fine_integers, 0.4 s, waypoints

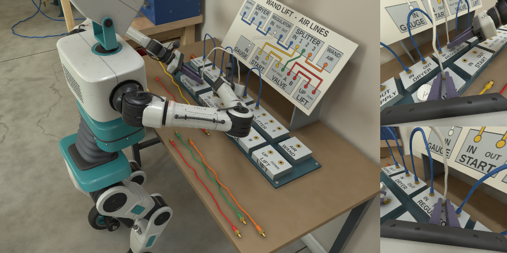R 624 -51 861, 71 40 -57, 49 -87 0, 12. L 522 101 864, 62 -51 -60, -64 -77 -1, 12. Base. Camera -276 -1005 1783, 42 62 -67, 83 -55 0
62380,-5084,86119,-25082,-6624,-13091,1195,52216,10142,86401,24085,-8832,12166,1158,0,0,0

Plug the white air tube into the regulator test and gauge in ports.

62380,-5084,85719,-25147,-6561,-13083,2691,52216,10142,86001,24092,-8818,12164,2658,-7,4,-1
